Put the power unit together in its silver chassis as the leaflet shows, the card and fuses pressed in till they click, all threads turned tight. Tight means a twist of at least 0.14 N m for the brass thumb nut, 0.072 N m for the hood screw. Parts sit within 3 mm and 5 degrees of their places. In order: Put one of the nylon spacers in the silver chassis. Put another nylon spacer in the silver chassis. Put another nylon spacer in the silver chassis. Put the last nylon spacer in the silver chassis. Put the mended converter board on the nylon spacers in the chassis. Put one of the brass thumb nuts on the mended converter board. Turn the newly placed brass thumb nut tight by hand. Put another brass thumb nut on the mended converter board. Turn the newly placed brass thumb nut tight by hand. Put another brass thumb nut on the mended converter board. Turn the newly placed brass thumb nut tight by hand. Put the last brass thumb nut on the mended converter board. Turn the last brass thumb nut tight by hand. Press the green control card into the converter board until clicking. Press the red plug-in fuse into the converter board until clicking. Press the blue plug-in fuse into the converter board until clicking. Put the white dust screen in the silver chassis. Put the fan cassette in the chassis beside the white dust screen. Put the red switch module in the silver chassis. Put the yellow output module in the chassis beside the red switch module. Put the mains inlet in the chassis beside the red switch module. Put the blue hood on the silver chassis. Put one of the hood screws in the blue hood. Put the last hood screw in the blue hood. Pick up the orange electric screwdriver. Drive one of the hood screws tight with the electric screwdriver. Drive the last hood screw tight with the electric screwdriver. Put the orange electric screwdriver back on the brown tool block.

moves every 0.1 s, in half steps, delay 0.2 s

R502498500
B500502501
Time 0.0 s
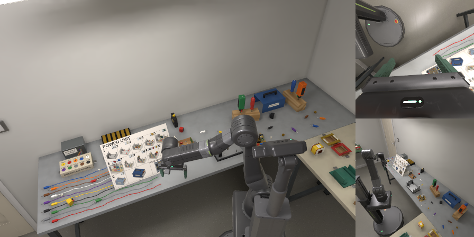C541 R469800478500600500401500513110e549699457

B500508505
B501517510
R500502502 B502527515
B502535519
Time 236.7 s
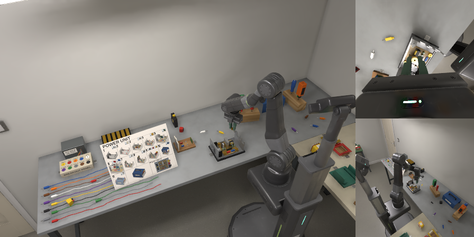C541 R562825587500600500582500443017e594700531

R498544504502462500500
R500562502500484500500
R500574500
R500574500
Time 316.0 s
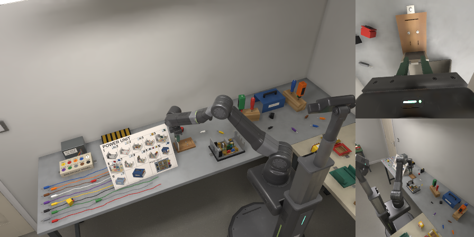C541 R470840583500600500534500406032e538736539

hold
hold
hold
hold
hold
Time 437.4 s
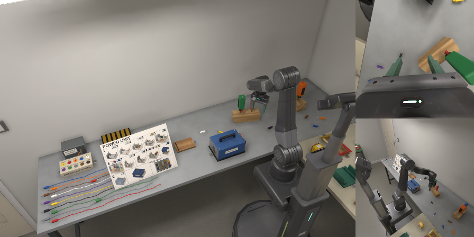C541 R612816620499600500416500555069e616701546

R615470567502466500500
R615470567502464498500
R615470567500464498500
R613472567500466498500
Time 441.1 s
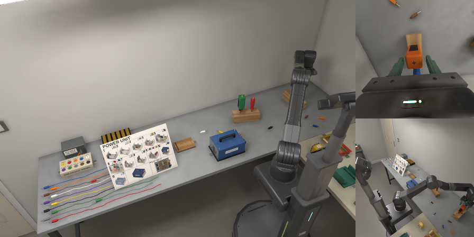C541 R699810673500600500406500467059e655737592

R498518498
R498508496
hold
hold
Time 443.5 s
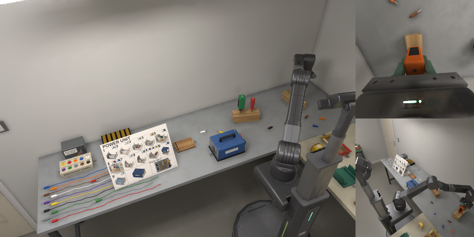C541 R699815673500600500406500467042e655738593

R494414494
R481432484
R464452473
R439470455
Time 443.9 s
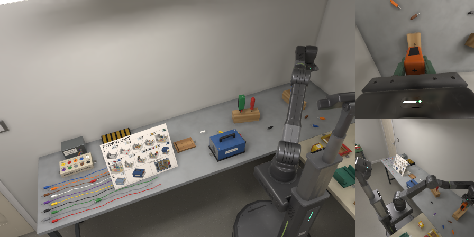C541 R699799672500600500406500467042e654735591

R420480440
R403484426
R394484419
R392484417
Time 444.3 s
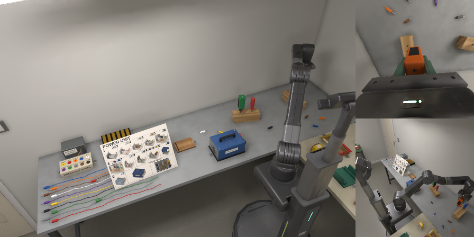C541 R688792664500600500406500467042e647722581

R392482419
R392482419
R392484419
R392484417
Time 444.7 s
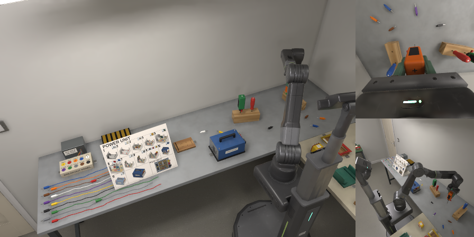C541 R665790647500600500406500467042e635708562

R392484419
R392484419
R392484419
R390482419
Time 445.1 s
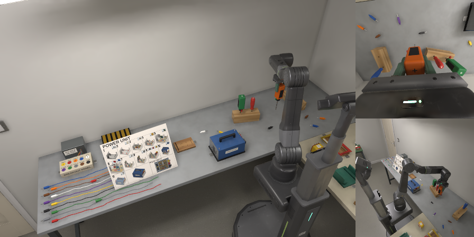C541 R642787630500600500406500467042e626700543

R392484419
R392484419
R392484421
R392484421
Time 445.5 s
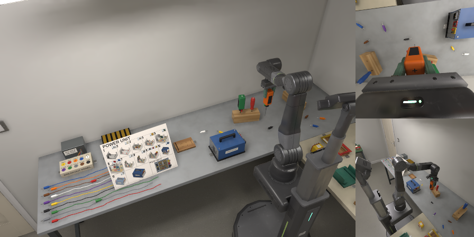C541 R619784613501600500406501467042e623696526

R392484421
R390484421
R390484421
R390484421
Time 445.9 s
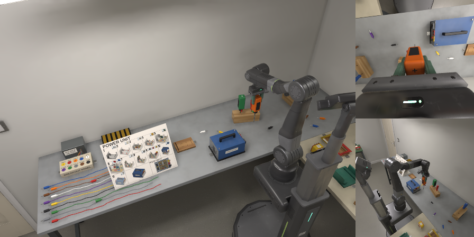C541 R596782596501600500406501467042e626695513

R392486421
R390492423
R390498423
R391508425
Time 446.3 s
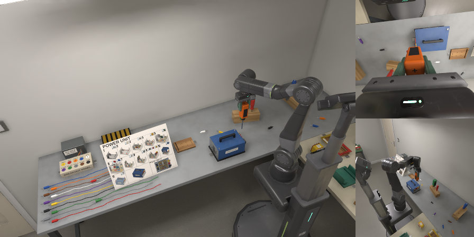C541 R573779579501600500406501467042e629695510

R397514428
R409516435
R422516444
R439518459
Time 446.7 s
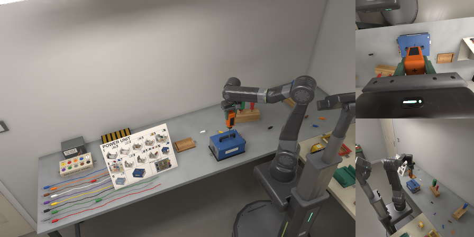C541 R551781563501600500406501467042e624695513

R458524473
R477522486
R492516495
R500508500
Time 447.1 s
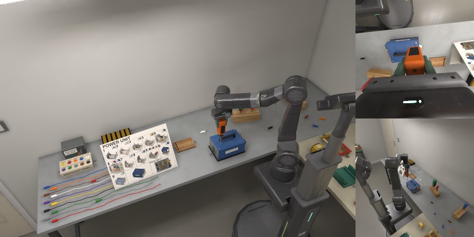C541 R539785554500600500406500467042e616695515

hold
hold
hold
hold
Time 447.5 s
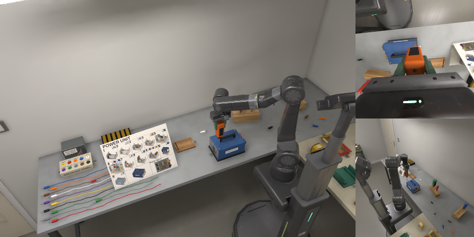C541 R537789553500600500406500467042e614695515

hold
hold
hold
hold
R504498502
R506498502
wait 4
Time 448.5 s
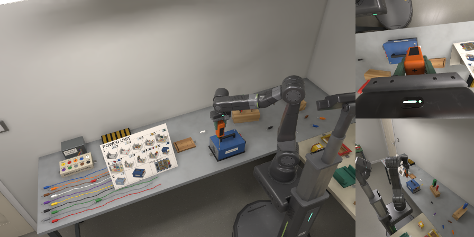C541 R537789553500600500406500467042e614695515

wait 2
R502500500
R502504498
R502508498
R502506500
R502506500
R502504500
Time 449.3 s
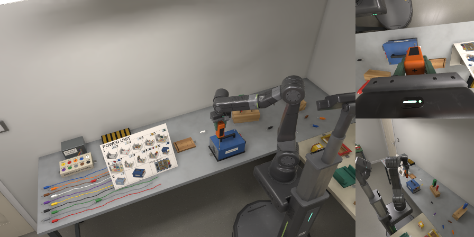C541 R537790553500600500406500467042e614696515

R502504500
R502504500
hold
hold
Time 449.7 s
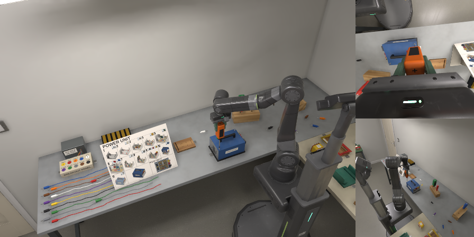C541 R537792553500600500406500467042e613696515

R502506500
R502508500
R502510500
R502512500
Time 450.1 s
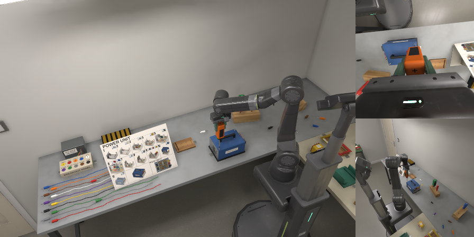C541 R537792553500600500406500467042e613696515

R502514500
hold
hold
R502514500
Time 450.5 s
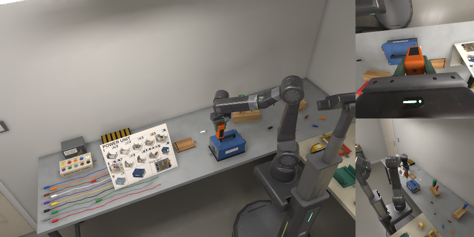C541 R537792553500600500406500467042e613696515

hold
R502514500
hold
R502514500
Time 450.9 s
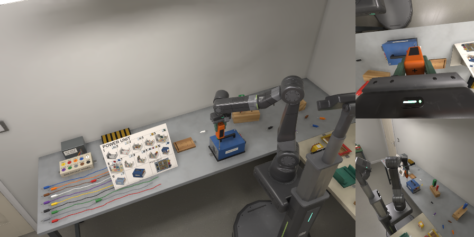C541 R537792553500600500406500467042e613696515

hold
R502514500
hold
R502514500
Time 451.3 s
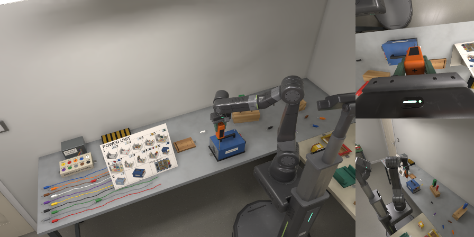C541 R537792553500600500406500467042e613696515

hold
R502514500
hold
R502514500
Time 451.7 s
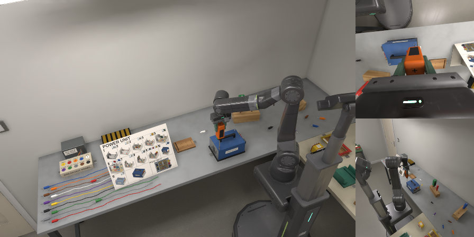C541 R537792553500600500406500467042e613696515

hold
R502514500
hold
R502514500
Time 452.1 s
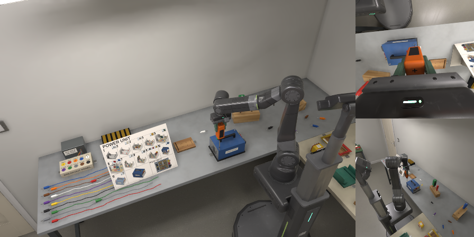C541 R537792553500600500406500467042e613696515

hold
R502514500
R502514502500502500500
hold
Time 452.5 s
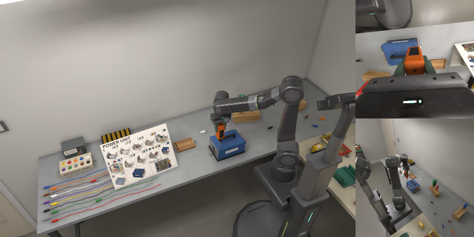C541 R537793553500600500406500467042e613696515

hold
hold
hold
R502516500500502500500
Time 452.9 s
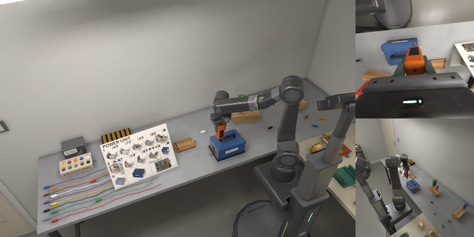C541 R537793553500600500406500467042e613696515

hold
hold
R502512502
R502506502
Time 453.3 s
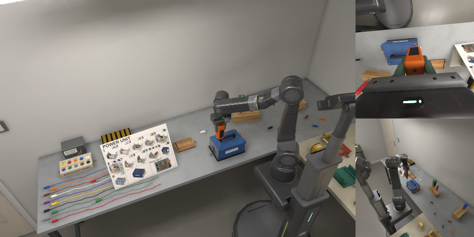C541 R537793553500600500406500466042e613696515

R502504500
R502500500500502500500
R502500500500498500500
R502498500500492500500
R502498500500490500500
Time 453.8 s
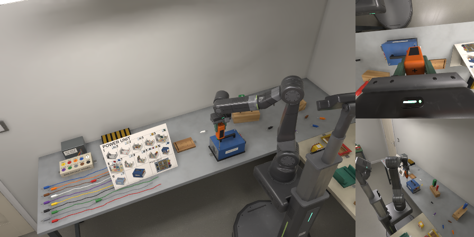C541 R537793553500600500406500466042e613696515

R500498500500492500500
R500496500
R502494500500498500500
R502490500
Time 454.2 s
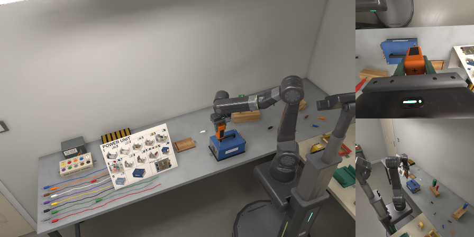C541 R537793553500600500408500461042e613696515

R502486500
R502484500
R502486500
hold
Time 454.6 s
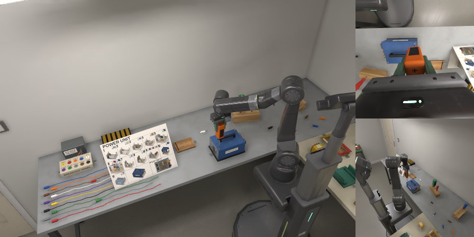C541 R537791553500600500408500460042e613696515

hold
hold
R504488500
R506476504
R515462515
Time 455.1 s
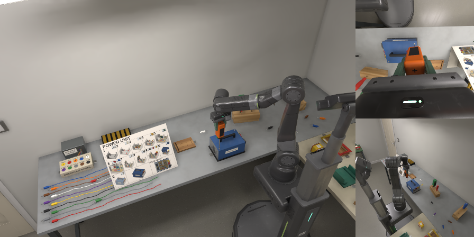C541 R537790553500600500408500460042e614695515

R526456530
R540458551
R553466568
R562480579
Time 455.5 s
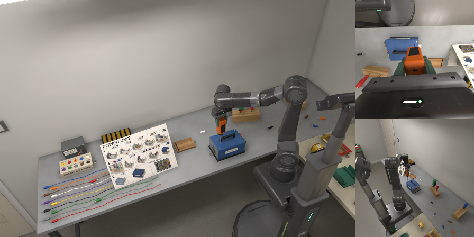C541 R540783556500600500408500460042e617695514

R568490584
R566500583
R564506581
R558516575
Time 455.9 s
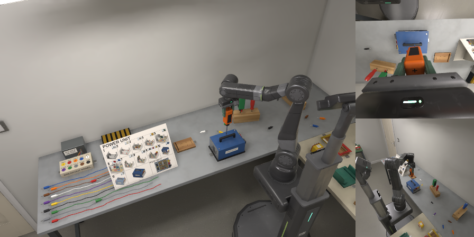C541 R552779572499600500408499460042e621695515

R551524566
R538532549
R528534532
R515528515
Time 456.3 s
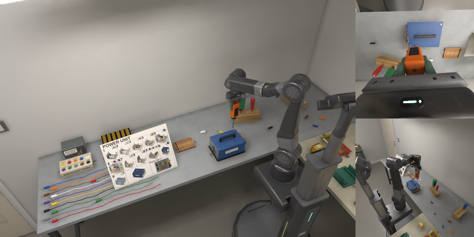C541 R564782588499600500408499460042e619695518

R506518504
R502506500
hold
hold
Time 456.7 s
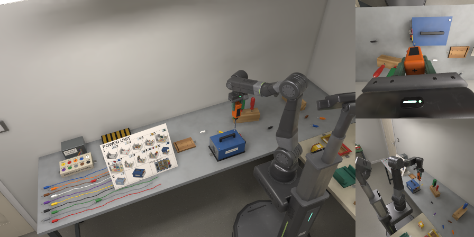C541 R568788593500600500408500460042e617696521

R500498498
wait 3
R502502500
R500506500
R500506498
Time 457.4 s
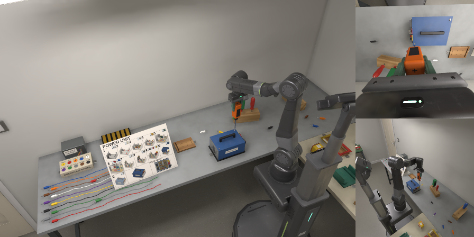C541 R568789593500600500408500460042e616696522

R500506498
R502506498
R502506500
R502504500
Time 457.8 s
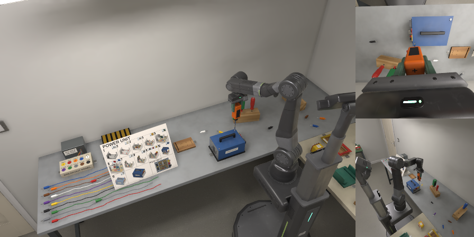C541 R568790593500600500408500460042e616696522

R502504500
hold
hold
R500506498
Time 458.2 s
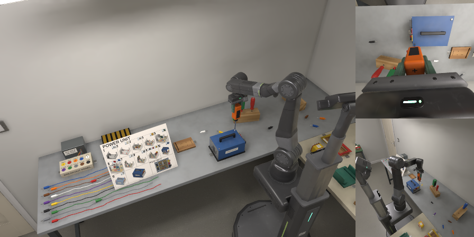C541 R568792593500600500408500460042e615696523

R500508498
R500512498
R500514500
hold
hold
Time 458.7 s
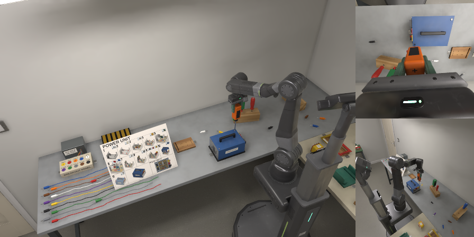C541 R568792593500600500408500460042e615696523

hold
hold
R500514500
hold
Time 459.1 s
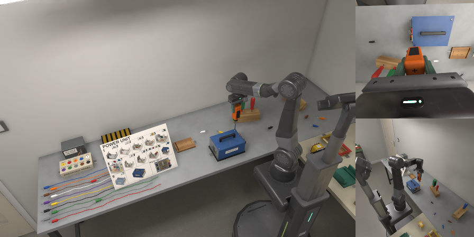C541 R568792593500600500408500460042e615696523

hold
hold
hold
R500514500
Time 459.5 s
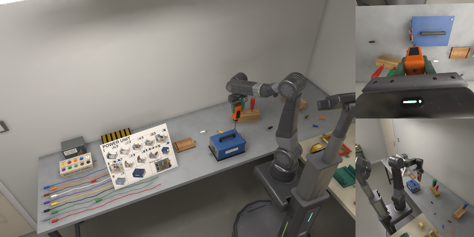C541 R568792593500600500408500460042e615696523

hold
hold
R500514500
hold
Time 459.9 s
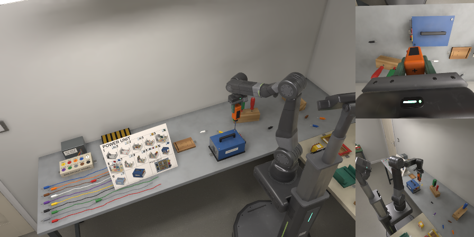C541 R568792593500600500408500460042e615696523

hold
R500514500
hold
R502514500
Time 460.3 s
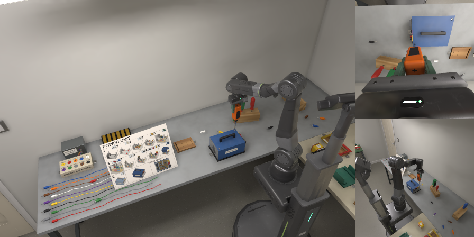C541 R568792593500600500408500460042e615696523

hold
R500514498
hold
R500514500
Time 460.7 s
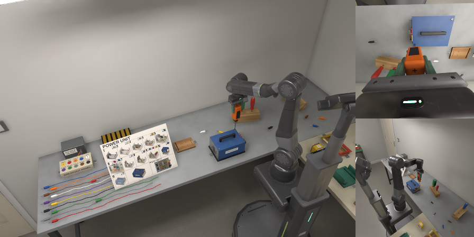C541 R568793593500600500409500460042e615696523

hold
R500514500
hold
hold
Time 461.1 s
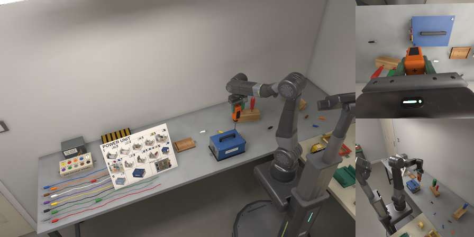C541 R568793593500600500409500460042e615696523

hold
R500516500
hold
hold
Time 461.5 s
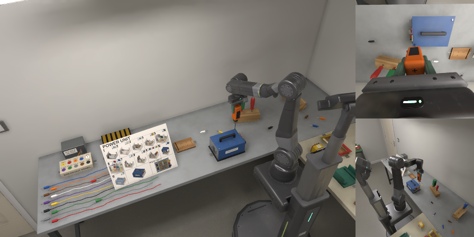C541 R568793593500600500409500459042e615696523

R502512500
R502508500
R502504500
R502500500
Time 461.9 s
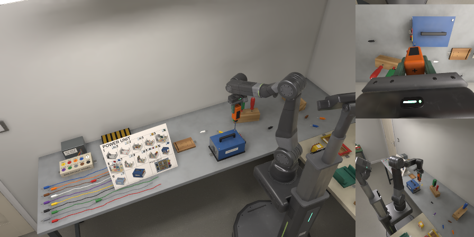C541 R568793593500600500409500458042e615696523

R502500500500498500500
R500498498500492500500
R500498498500490500500
R502498498500492500500
R502496500
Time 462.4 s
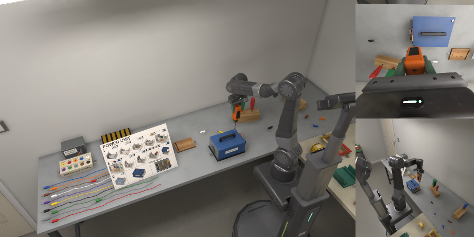C541 R568793593500600500410500456042e615696523

R502494500
R500490500
R500486498
R502486498
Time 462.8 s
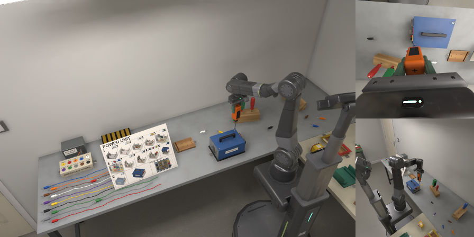C541 R568792593500600500412500453042e615696523

R502486498
hold
hold
hold
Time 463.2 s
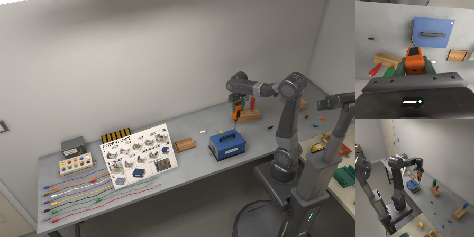C541 R568790593500600500412500453042e616696522

hold
R502486500
R502474500
R510462503
R521458510
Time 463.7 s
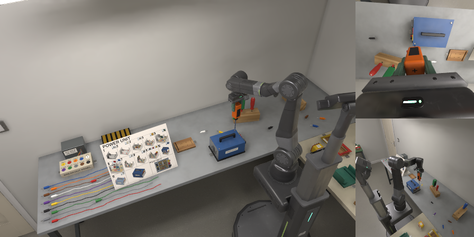C541 R568788593500600500412500453042e616696522

R542472523
R563490539500502500500
R588504553500504500500
R603508562500504500500
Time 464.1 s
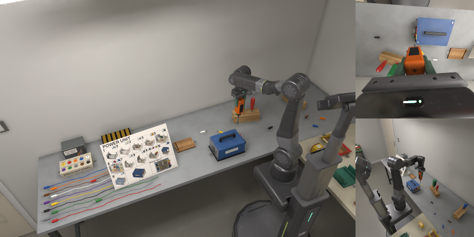C541 R574782596500600500412500453042e619695520

R613510567500504500500
R615510569
R617508569502504498500
R617508569502504498500
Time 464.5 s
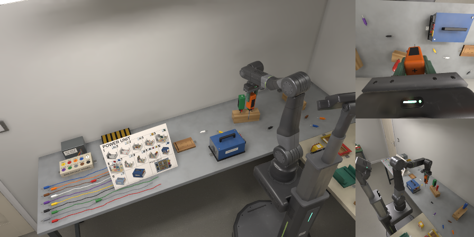C541 R593784608499600499410499455042e620696525

R617510567500504498500
R617510569500504498500
R617510569500504498500
R615508569502504498500
